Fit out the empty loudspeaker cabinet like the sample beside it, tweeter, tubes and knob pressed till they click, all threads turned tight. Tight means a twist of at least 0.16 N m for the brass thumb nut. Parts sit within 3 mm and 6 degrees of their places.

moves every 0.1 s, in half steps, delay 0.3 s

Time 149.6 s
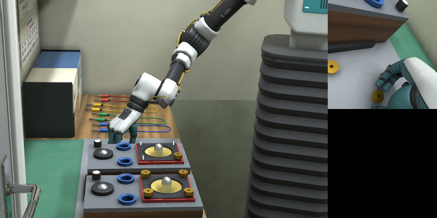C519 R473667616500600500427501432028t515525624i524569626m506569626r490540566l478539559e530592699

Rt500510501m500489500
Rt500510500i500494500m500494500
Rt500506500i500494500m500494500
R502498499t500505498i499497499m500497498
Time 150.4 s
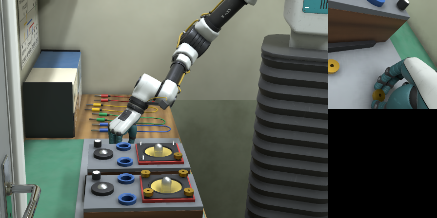C519 R473667616500600500427500432016t515530625i524561626m506562626r490540566l478539559e530593698

Rr500500497l501500498
Rl500500498
R502494499r500500497l500500498
R500480497500496500500
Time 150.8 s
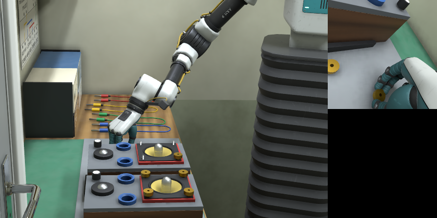C519 R473667616500600500427500432015t516532625i524561625m506562626r491540562l479539556e530593698

R500464490500490500500r499500497l500501498
R498454481498480501500
R496450472500470500500
R496448468500464500500r500501498l500501498
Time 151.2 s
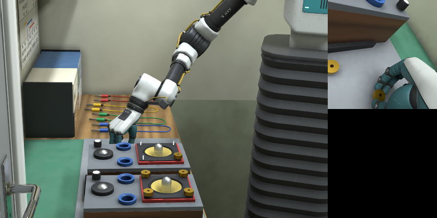C519 R473666616500600500428500431015t516532625i524561626m506562626r491540560l479539554e529592699

R497444464500460500500t500514496
R500446467500460500500t500513496
R501446466500462500500r500502499l500501499
R504446466500462500500t501514496i499495498
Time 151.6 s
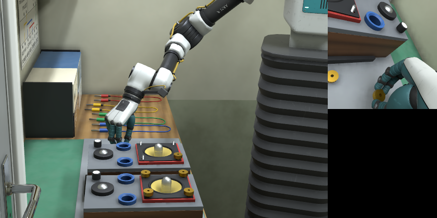C519 R472656611500600500443500418015t516532625i524561626m506562626r490540558l478541552e522584699

R507446467500462500500t501513496
R511446466500460500500t501514496
R516448465500460500500
R523454464500462500500t501513496
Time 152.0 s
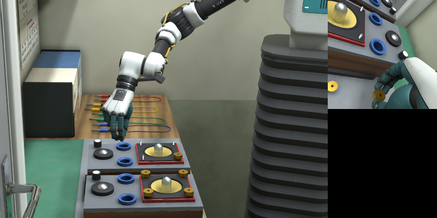C519 R472646604500600500468500405015t515532625i524561625m506562626r490542556l478542551e514576696

R529458462502462499500
R533466461502460499500
R535474457499462498500
R537484456500462500500
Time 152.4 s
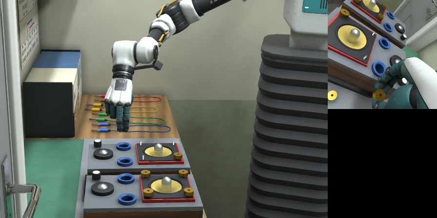C519 R476634596499600500500500400015t515532625i524561625m506562626r490543556l478542551e510572689

R537492453500462500500
R533504454500462500500
R528514461500466500500
R519520473500476500500
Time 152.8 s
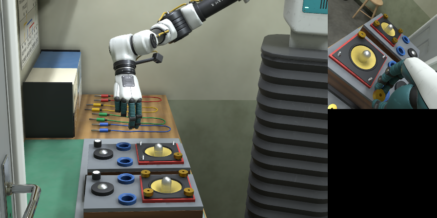C519 R482630588500600500525500403015t515532625i524561625m506562626r490543556l478542551e512577681

R512520486500486500500
R506512495
hold
hold
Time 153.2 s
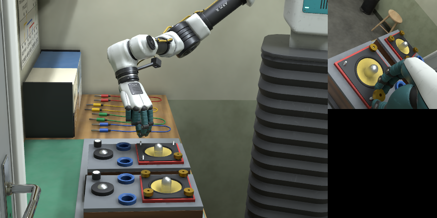C519 R488634579500600500548500412015t515532625i524561625m506562626r490543556l478542551e519585664

hold
hold
hold
R501496504
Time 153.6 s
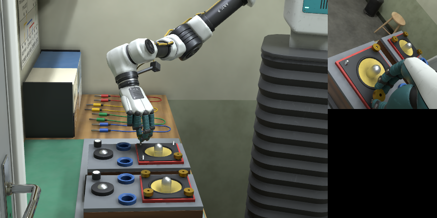C519 R488635579501600500550500413015t515532625i524561625m506562626r490543556l478542551e519585663

hold
hold
hold
R501500502
R498504504
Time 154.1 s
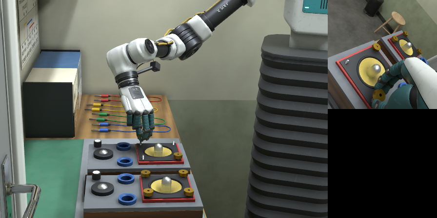C519 R488635579500600500549500413015t515532625i524561625m506562626r490543556l478542551e519585664

R500508503
R501510502
R503510500
R503508500i500496499m499491496
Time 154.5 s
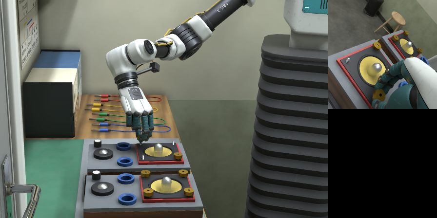C519 R487637580500600500550500413015t515532625i524561625m506562626r490543556l478542551e519585664

R503504500
hold
Rt500515496m500491496
Rt501516495i499495499m500490496
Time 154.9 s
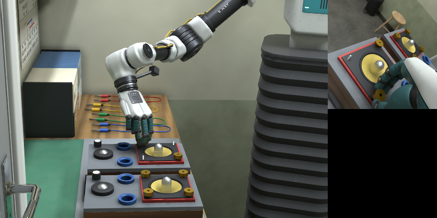C519 R487639580500600500549500413015t516532625i524561625m506562625r490543556l478542551e520586663

R503500500501504502500t501518494i499494498
R501500502501534502500
R501500502500566500500m499489495
R501498502500582500500
R501498502500586500500
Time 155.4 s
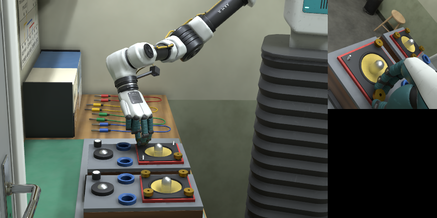C519 R487639580500600500541500409014t516532625i524561625m506561625r490543556l478542551e520587666

R502500499498588501500
R502498499498588501500
R502498499500592500500i498493498m501491496
R500498497501598502500
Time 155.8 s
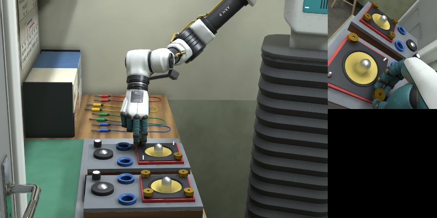C519 R487639580500600500482500402013t515533624i525561625m505560625r490543556l478542551e526593675

R500498497501602502500
R500498500501604502500
R500498500501604502500
R500498500501604502500
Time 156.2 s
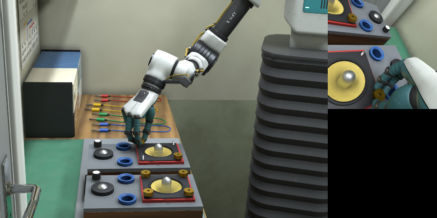C519 R487639580501600500422500437013t515532624i525561625m506560625r490543556l478542551e539603668

R500498500501604502500
R500498500503604500500
R498496501503604500500
R500496503501604502500
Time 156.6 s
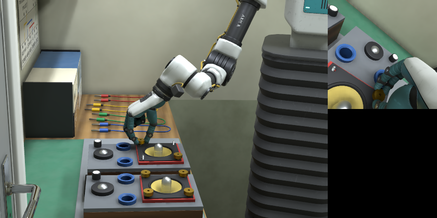C519 R487639580500600499400500507013t514532624i525560625m506560625r490543556l478542551e550604649

R501496502500600500500t503515496i499496499m500493498
R500496503502570499500t502506499i499499500m500497499
R501496504502526499500t501499500i500501500m500501500
R501496504500472500500t501497500i500503500m500502499
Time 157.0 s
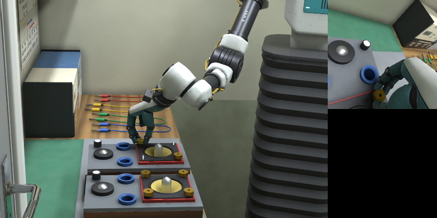C519 R487639579499600499432500573013t513532624i525560625m506561625r490543556l478542551e550592628

R500498503500424500500t501495500i500505500m500505500
R501498502500398500500t502495500i500507500m500507500r500498503l500499501
R502496503500392500500t502495499r500498506l501498505
R503496500500390500500t501498499i499503500m500503500r500499505l500498504
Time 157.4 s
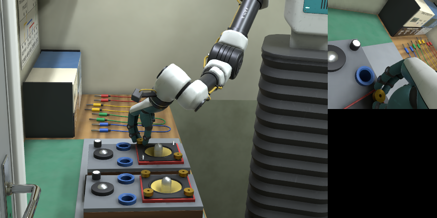C519 R487639579500600500422500563020t514528625i525562625m506563625r490543556l478542551e550595632

R503496500500386500500r500499503l501498506
R503498500500388500500t500501500r500500502
R503498500500388500500r500500502l501499504
R503496498499388498500r500500502
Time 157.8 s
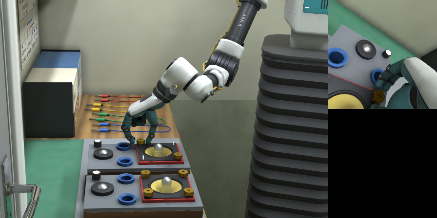C519 R487639580500600500401500487029t515524624i524568625m506569625r490541561l478540555e548604654

R503496498499388498500r500500502
R504496499499398498500r500500502
R503496500499406498500r500500502
R502496499499412498500
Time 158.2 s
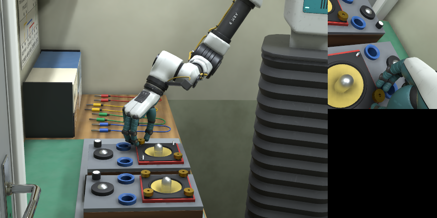C519 R487639579499600501434500425028t515525624i524568625m506569625r490541564l479539559e538602669

R502496499500414497500
R500496500500418497500
R500496500500416497500t500504500i500496500m500495500
R500496500500412497500
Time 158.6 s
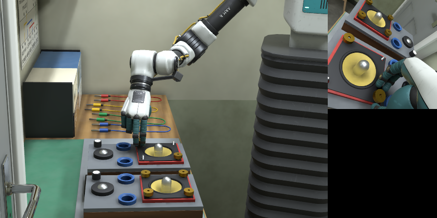C519 R487639579499600501504501400028t515525624i524568625m506569625r490540566l479539559e523591673

R504494499499412498500i500496500
R506494498499442498500t500503500i500496500m500496500
R506496501500480500500t500503500
R501496504501528502500t500501500i500501500m500499500
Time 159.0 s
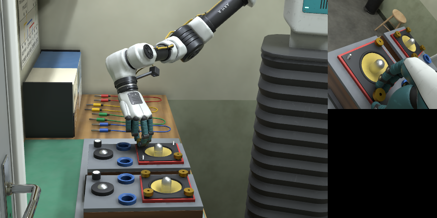C519 R487639579500600500562500422021t515528624i524564625m506564625r490540566l479539559e521585657

R501496504501566502500t500506499i500499500m500499499r500500499l500501499
R502496503498582501500t501511497i499496499m500496498r500500497l501500497
R503496500498584501500t501515495i499493498m500494497
R503496498497584500500r500500497l501500497
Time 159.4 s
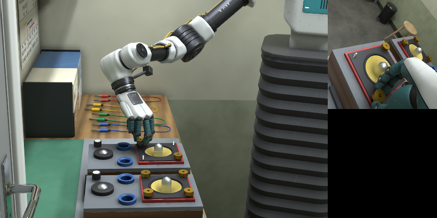C519 R487639579500600501551501414018t515530624i524563625m506562625r490540566l479539559e520586662

R503496498497584500500t502514496i499491497m499492497r500500497l501500497
R503496498498584501500t503514496
R502496499500586500500r500500497l500500498
R502496499500594500500t503515496m500494498r500500497l500500498
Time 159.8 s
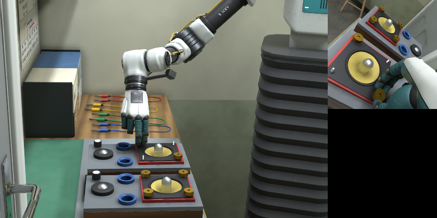C519 R487639580500600500492500400014t514532623i524562625m506561624r490540562l479539556e524592675

R502496499500604500500
R502496499501610502500
R500496500503612500500r499501498l500501499
R500496500503614500500
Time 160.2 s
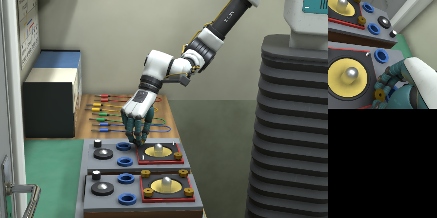C519 R487639580501600499431500427014t514532624i524561625m506560625r491540558l479539553e537601671

R500496500501612502500
R500496500501612502500
R501496502503612500500t504516495r500502499l500501499
R501496502502610499500
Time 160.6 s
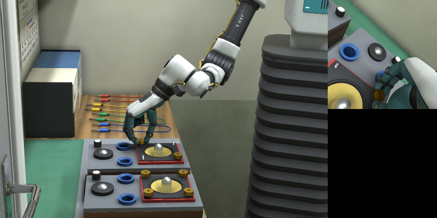C519 R487639580500600499400500490014t514531624i524561625m506560624r490541557l479540552e547605656

R501496502502604499500t503514495i498494498m500496498
R501494502502576499500t501506498i499498499m500498499r500499500
Rt500499500i500501500m500501500l500499501
R502496503502478499500t501497500i501503500m500502500
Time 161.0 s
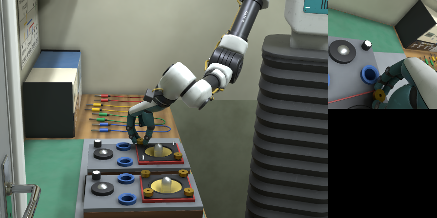C519 R487639579500600499424501565014t514531624i524561625m506560624r490542556l478541551e551597634

R502496503502430499500t501495500i501505500m500504500
R502496503502402499500t502495500i500505500m500507500r500498502l500500502
R502496503500390500500t501497500i500504500m500507500r500499506l501499503
R503496500500388500500m500504501r500500505
